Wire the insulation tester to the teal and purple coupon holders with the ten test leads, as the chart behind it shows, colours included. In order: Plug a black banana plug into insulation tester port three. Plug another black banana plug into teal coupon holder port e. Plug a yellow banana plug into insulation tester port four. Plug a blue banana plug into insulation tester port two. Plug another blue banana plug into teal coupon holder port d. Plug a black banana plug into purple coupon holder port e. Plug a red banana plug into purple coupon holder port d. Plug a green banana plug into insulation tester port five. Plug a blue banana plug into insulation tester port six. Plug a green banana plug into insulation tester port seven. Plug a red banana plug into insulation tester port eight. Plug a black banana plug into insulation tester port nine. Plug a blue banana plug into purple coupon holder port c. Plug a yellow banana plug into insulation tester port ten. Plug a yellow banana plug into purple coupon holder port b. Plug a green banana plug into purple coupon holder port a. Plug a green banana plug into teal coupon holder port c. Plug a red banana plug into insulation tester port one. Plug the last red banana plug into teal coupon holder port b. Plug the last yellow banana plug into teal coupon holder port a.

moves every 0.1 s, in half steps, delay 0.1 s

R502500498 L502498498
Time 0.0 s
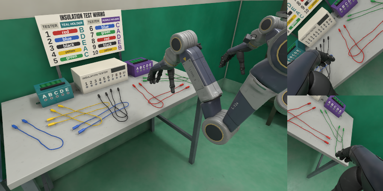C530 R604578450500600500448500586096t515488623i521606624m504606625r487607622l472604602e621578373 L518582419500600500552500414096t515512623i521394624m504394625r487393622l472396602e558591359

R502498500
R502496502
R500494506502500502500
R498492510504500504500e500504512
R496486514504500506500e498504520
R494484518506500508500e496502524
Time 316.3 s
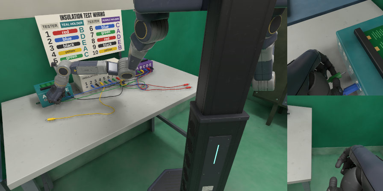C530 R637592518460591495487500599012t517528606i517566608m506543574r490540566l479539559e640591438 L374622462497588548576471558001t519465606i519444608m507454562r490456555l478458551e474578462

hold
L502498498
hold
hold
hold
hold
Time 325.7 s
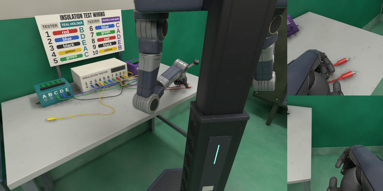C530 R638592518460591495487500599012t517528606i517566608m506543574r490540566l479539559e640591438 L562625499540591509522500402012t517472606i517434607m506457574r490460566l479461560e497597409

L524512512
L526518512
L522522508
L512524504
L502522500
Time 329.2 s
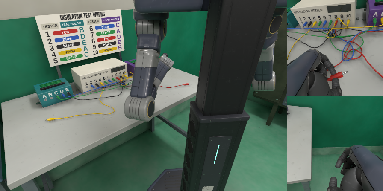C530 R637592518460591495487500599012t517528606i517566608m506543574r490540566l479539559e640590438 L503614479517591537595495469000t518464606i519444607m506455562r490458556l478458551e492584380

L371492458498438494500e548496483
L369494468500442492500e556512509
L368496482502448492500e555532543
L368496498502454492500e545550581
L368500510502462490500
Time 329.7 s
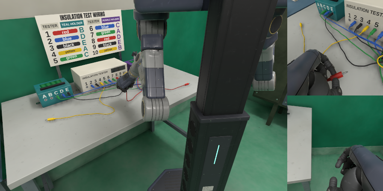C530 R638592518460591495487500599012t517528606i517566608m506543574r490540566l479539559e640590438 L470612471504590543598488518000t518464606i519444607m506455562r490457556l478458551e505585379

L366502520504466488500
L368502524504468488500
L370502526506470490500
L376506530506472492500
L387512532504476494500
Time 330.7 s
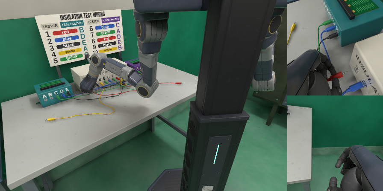C530 R637592518460591495487500599012t517528606i517566608m506543574r490540566l479539559e640590438 L412621487498587549576470557000t518464606i519444607m506455562r490457556l478458551e500595443

Lt502480488i504520487
Lt502484491i503516490m500500499r499499499l500499499
Lt502488494i503513493m500499499r500499498
Lt501489495i502511494r500500499
hold
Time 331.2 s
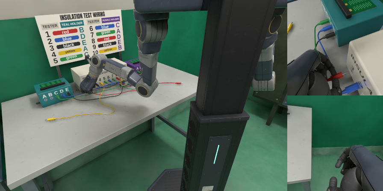C530 R637592518460591495487500599012t517528606i517566608m506543574r490540566l479539559e640590438 L411622488497587549576471557001t517465606i518444608m506454561r490456555l478457550e500594444

L502502500m500501501
hold
L500500500
hold
hold
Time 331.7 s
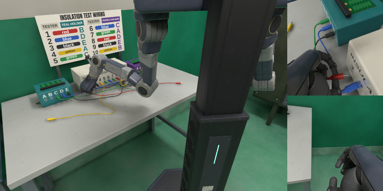C530 R637592518460591495487500599012t517528606i517566608m506543574r490540566l479539559e640590438 L411622489497587549576471557001t516465607i522444608m506455562r490457555l478457550e500594443

hold
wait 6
L498500498498496498500
L496502498496490498500
L496502496496488496500
L496502496496490496500
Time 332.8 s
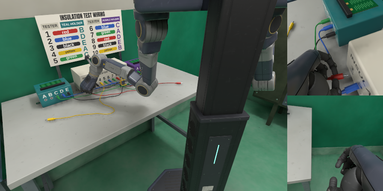C530 R637592518460591495487500599012t517528606i517566608m506543574r490540566l479539559e640590438 L411623489496588547574471561001t516465607i522444608m506455562r490457555l478457550e499594445

L496500496496494498500
L498500498
hold
hold
hold
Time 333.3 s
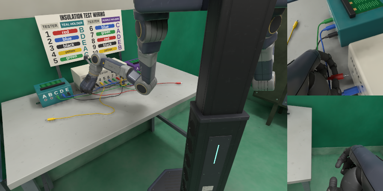C530 R637592518460591495487500599012t517528606i517566608m506543574r490540566l479539559e640590438 L410623488495589545570471565000t516465607i522444608m506455562r490457555l478457550e498593447

hold
L496500502502500500500
L492500504504498500500
L492498506
L496496510
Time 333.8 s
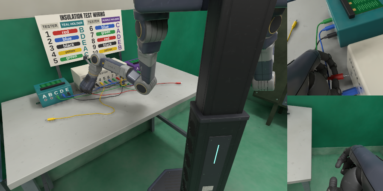C530 R637592518460591495487500599012t517528606i517566608m506543574r490540566l479539559e640590438 L409623489495589546570470565000t516465607i522444608m506455562r490457555l478457550e498593448

L498492512502500502500
L500492510502500504500
L500492510t503486492i499513492r500500501l500501501
Lt504484491i500515491
L500496506502500500500t504482489i501517489
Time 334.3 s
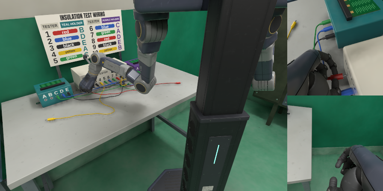C530 R637592518460591495487500599012t517528606i517566608m506543574r490540566l479539559e640590438 L409622490493588546570471565000t516465607i522444608m506455562r490457555l478457550e498592449

Lt505480488i503519487
Lt505478486i505521485l501500500
Lt505477485i505522484
hold
L492498508502498502500
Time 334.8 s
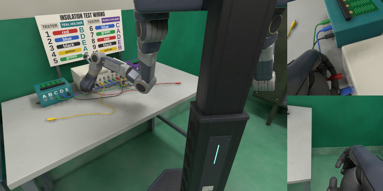C530 R638592518460591495487500599012t517528606i517566608m506543574r490540566l479539559e640590438 L409622491493588547570470565000t515465606i519444608m506455562r490457556l478458551e498592449

L488496514504496504500
L488494516502494502500
L488494516502494502500
L488494518
L486496520
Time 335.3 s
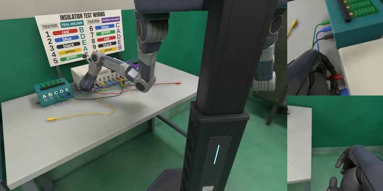C530 R638592518460591495487500599012t517528606i517566608m506543574r490540566l479539559e640590438 L408622493491588547567471568000t513464606i519444608m506455562r490457556l478458551e497591451

L486496520
L486494520
hold
L488496516
L496496506502504500500
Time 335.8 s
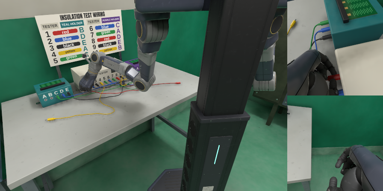C530 R638592518460591495487500599012t517528606i517566608m506543574r490540566l479539559e640590438 L407622494490588547567471569000t511464605i519444609m506455562r490457556l478458551e496591452

L500498498502506502500
L502498494500506502500
L504498492500506500500
hold
L502498494
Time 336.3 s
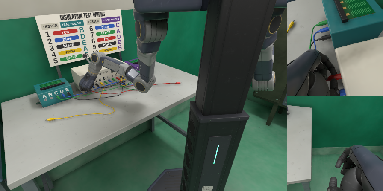C530 R637592518460591494487500599012t517528606i517566608m506543574r490540566l479539559e640590438 L407622494491587548570471566000t513464606i519444609m506455562r490457556l478458551e497592450

hold
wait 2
Lt506484491i503515489m500500503r500501502l500501501
Lt504496497i500502496m500502507r500501503l500501503
Lt504506500i499491499m500501507r500502508l501503506
Lt503508501i498490499m500500505r500502507l501502507
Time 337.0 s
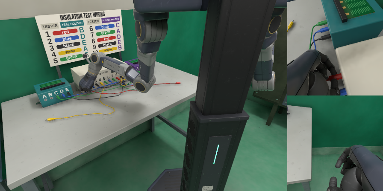C530 R637592518460591495487500599012t517528606i517566608m506543574r490540566l479539559e640590438 L407622493492587548570471565000t514465606i519444608m506456565r490458558l478459552e497592450

Lt503508501i499490500m500500503
Lt501504500i500496500m500500502r500501503
Lm500500504r500500502l500500501
L500498498t499499500i500501501
L500482490t499499500
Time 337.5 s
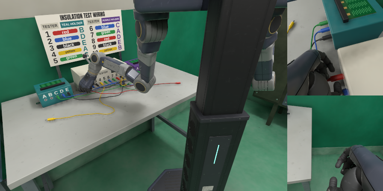C530 R637592518460591495487500599012t517528606i517566608m506543574r490540566l479539559e640590438 L407622493492587548570471565013t518473606i518433607m506457572r490460565l479461559e497592450

L504464480498502502500
L525450464492504510500
L553448455486510516500
L586464477488530514500
L610486506494548508500
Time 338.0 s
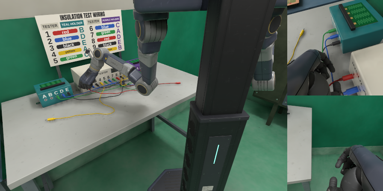C530 R637592518460591494487500599012t517528606i517566608m506543574r490540566l479539559e640590438 L413612486487589543574479564012t517472606i518434608m506456574r490460566l478461559e501594444

L620500524496558504500
L621504532498562504500
L621504534500562504500
L623504532500562502500
L623502532500562502500
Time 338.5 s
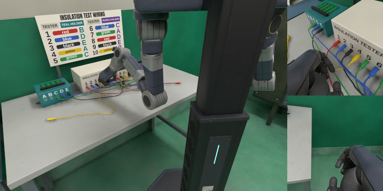C530 R637592518460591495487500599012t517528606i517566608m506543574r490540566l479539559e640590438 L445610492503590543597487519012t517472606i518434608m506456574r490460566l478461559e507598416

L623500534500562504500
L623502534502562504500
L621502534502562502500
L621500532502562502500
L621500532502562504500
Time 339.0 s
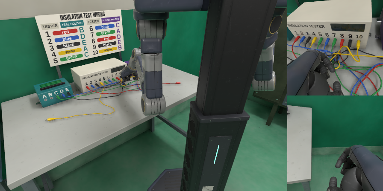C530 R638592518460591495487500599012t517528606i517566608m506543574r490540566l479539559e640590438 L480611501523591535592491462012t517472606i518434608m506456574r490460566l478461559e504596402

L621502534504560502500
L621506534504560502500
L621510532504560502500
L621512534506560502500
L619514534506560500500
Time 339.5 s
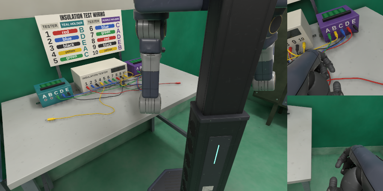C530 R638592518460591495487500599012t517528606i517566608m506543574r490540566l479539559e640590438 L514612510536591519556495417012t517472606i518434608m506456574r490460566l478461559e502596406

L619518532504560500500
L611526530504556500500
L594532528504548500500
L558540517504528500500
L520542506502510498500
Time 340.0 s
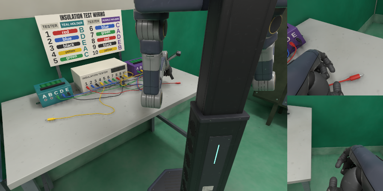C530 R638592518460591495487500599012t517528606i517566608m506543574r490540566l479539559e640590438 L545619519540592502506499400012t517472606i518434608m506456574r490460566l478461559e505598420

L500528498
hold
hold
hold
hold
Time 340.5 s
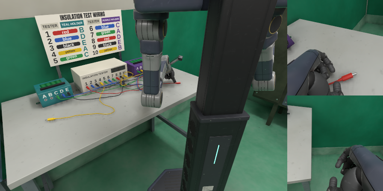C530 R638592518460591495487500599012t517528606i517566608m506543574r490540566l479539559e640590438 L548625519541591500501500400012t517472606i518434608m506456574r490460566l478461559e505598420

hold
hold
L496496498
hold
L498498498
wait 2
L512506500
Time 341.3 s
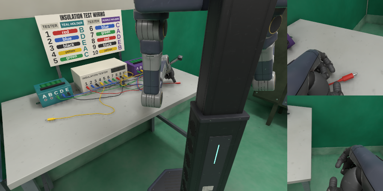C530 R638592518460591495487500599012t517528606i517566608m506543574r490540566l479539559e640590438 L548624520541591500501500400012t517472606i518434608m506456574r490460566l478461559e505598420

L526514500
L530522500
L526526500
L512524500
L502520498
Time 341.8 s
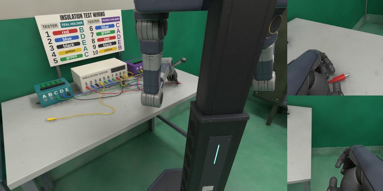C530 R638592518460591495487500599012t517528606i517566608m506543574r490540566l479539559e640590438 L554629520541591500501500400012t517472606i518434608m506456574r490460566l478461559e505598421

L498512498
hold
L498504498500500502500
hold
hold
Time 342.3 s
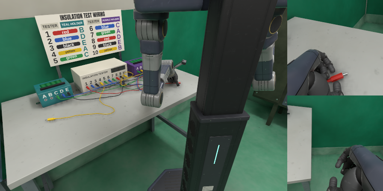C530 R638592518460591495487500599012t517528606i517566608m506543574r490540566l479539559e640590438 L554632520541591501501500400012t517472606i518434608m506456574r490460566l478461559e505598421

Lt500496500i500504500
Li500505500
hold
Lt500497500i501505500
Li501505500
Li501505500
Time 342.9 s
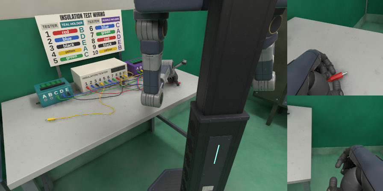C530 R638592518460591495487500599012t517528606i517566608m506543574r490540566l479539559e640590438 L554632520540592501501500400006t518468606i518439608m506456574r490460566l478461559e505598421

Lt499498500i500505500
Lt500494497i501506496m500500499r500500499l501499499
Lt501485492i502513491m500500497r500500497l501499498
Lt502479487i504518486l501500497
L498498496i503518488m500500497r500500497l500500497
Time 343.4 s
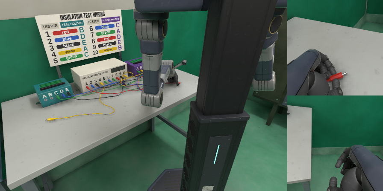C530 R638592518460591495487500599012t517528606i517566608m506543574r490540566l479539559e640590438 L554632520540592501501500400001t518466605i520444607m506456573r490460565l479461558e505598421

L498484498t503479488i502519487m500500497r500500497
L496468494500496500500t504481489i503518489m500500497r500500497l501500498
L480452474500484500500t503486492i503515492m500500497r500500497l501499498
L459448447500470500500t502490495i502511495m500500497r500500497l500499498
L439462419500454500500t502490495i502510495m500500497l500500498
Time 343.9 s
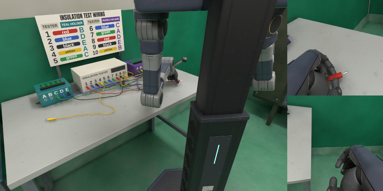C530 R638592518460591494487500599012t517528606i517566608m506543574r490540566l479539559e640590438 L553626518540592503507500400000t517465605i519444607m506456568r490460560l479460555e504598419

L424480401500442500500t502488493i502512493m500500497r500499497l500500498
L416488397500438498500t502485492i503514491m500500497l500499498
L412490399500436498500t502483490i502516489m500499498e446460405
L408492407500432500500t504481488i501518487m500499498r499499499e457458419
L405492418500430502500t504479487i503520486l500499499
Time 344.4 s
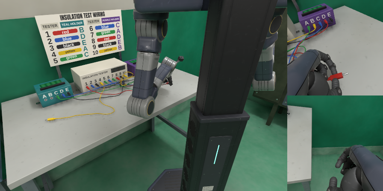C530 R638592518460591495487500599012t517528606i517566608m506543574r490540566l479539559e640590438 L535620496535591521551500414000t517465606i521444608m506456564r490459557l479459552e491591393

L399492428500430502500r500498499
L397494434500432500500i504519487
L395494438500432500500
L395494442498432500500
L395494446498432500500e534486473
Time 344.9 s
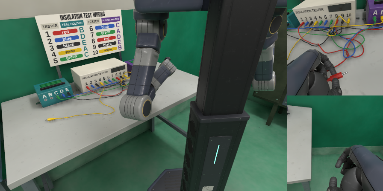C530 R638592518460591495487500599012t517528606i517566608m506543574r490540566l479539559e640590438 L507617477516591538592500462000t517465606i519444607m506455562r490457556l478458551e489581376

L395496450500434498500e538492481
L395494456500440498500
L395492462500446496500t504481488i504518488
L397492470500450496500i504518487
L398492474502452496500t504479487i504519487
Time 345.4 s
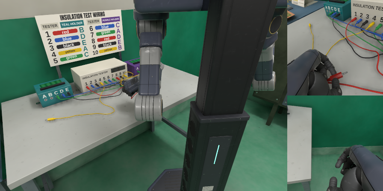C530 R638592518460591495487500599012t517528606i517566608m506543574r490540566l479539559e640590438 L478615464493591541598498521000t517465606i519444607m506455562r490457556l478458551e501579371

L400492476502454496500t503481488i504518488
L400494476502454496500t502485491i503515491
L400494476502456496500t503482490i504517489
L406492478504458496500t502484491i503515490
L424492481504464496500t502482490i503517489
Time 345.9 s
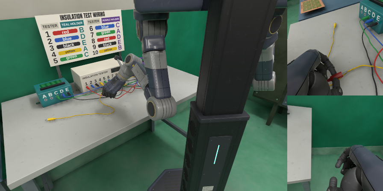C530 R638592518460591495487500599012t517528606i517566608m506543574r490540566l479539559e640590438 L446613456479591536576492564000t519465606i519444608m506455562r490457556l478458551e512590389

L446496485502474498500t502480488i504518487
L472498490t503481488
L492498496500496502500t502485492i503514491m500499499r499499499
Lt502490495i502510494l500499499
L500500498t501491496i502509495
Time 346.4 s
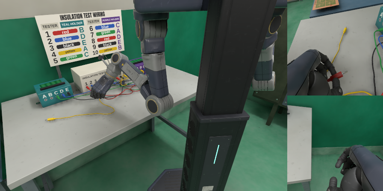C530 R637592518460591495487500599012t517528606i517566608m506543574r490540566l479539559e640590438 L434612453474591533561489578000t519465606i519444608m506455562r490457556l478458551e512596404

hold
Lm500501501l500501501
hold
hold
L478498496502500498500
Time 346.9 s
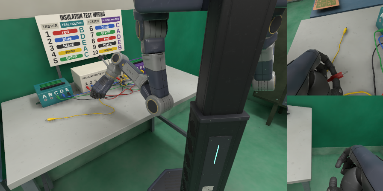C530 R637592518460591495487500599012t517528606i517566608m506543574r490540566l479539559e640590438 L434612453474591533561489578001t519465606i519444608m506455562r490456555l478458550e512596404

L452498493504498498500
L432500491504496496500
L420500489504496496500t501489494i501510494r500501501l501500500
L414498489506498496500
L414498487506498496500t502487493i503512493
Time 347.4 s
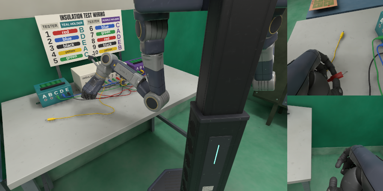C530 R637592518460591495487500599012t517528606i517566608m506543574r490540566l479539559e640590438 L420612452476590535559485579001t519465606i518444608m506455562r490456555l477458551e509598418

L418498487506500498500t502485491i503514491
L420500489506504498500t502483490i504516489
L422502491506508496500t502481489i504517488e443478571
L426500491506512496500t502479487i505519486
L428500493506518498500
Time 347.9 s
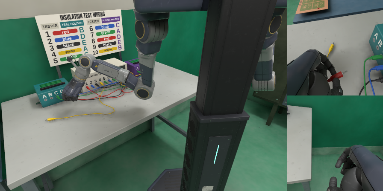C530 R637592518460591495487500599012t517528606i517566608m506543574r490540566l479539559e640590438 L398612449481589541561478576000t519465606i519444608m506455562r490457556l478458551e495594442

L430502493504522498500t502478487i505521486
L434502497504524498500
L436506501504522498500
L444514507502516498500
L454520515502510498500
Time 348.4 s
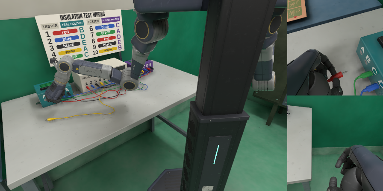C530 R637592518460591495487500599012t517528606i517566608m506543574r490540566l479539559e640590438 L381613449492588547572473563000t519465606i519444608m506455562r490457556l478458551e477586450

L466526523502506500500
L476528524
L480526522
L484522518500500500500t502480488i505519486
L492514510t501484491i503516489m500499499r500499499
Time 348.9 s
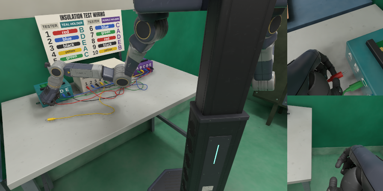C530 R637592518460591495487500599012t517528606i517566608m506543574r490540566l479539559e640590438 L370621455497587549577471557000t519465606i519444608m506455562r490457556l478458551e469582451

L498504502t501488494i503512493r500499498l500499499
Lt500490495i502511494r500499499l500500499
hold
Lm500501501l501500501
hold
